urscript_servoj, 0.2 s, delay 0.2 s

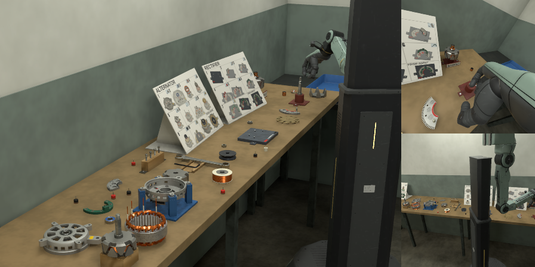R joints -3 -2 113 17 -76 2, 535 121 166, -8 29 -95, 99 15 -3, 29, tips 22 23 128, 22 89 130, 8 53 90, -13 48 80. Torso joints 845. Base. Camera -2468 814 884, 95 -5 -32, -5 -100 0
servoj([-0.0526, -0.0428, 1.9647, 0.3048, -1.3204, 0.0271])
rq_move(191)
set_thumb([0.022, 0.023, 0.128])
set_index([0.022, 0.089, 0.130])
set_middle([0.008, 0.053, 0.090])
set_ring([-0.013, 0.048, 0.080])
set_torso([0.845])
set_base([0.000, 0.000, 0.0000])

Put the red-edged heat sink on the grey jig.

servoj([-0.0279, 0.0058, 1.8784, 0.4536, -1.3876, -0.2932])
rq_move(190)
set_thumb([0.021, 0.023, 0.129])
set_index([0.022, 0.090, 0.130])
set_base([0.000, 0.000, 0.0004])
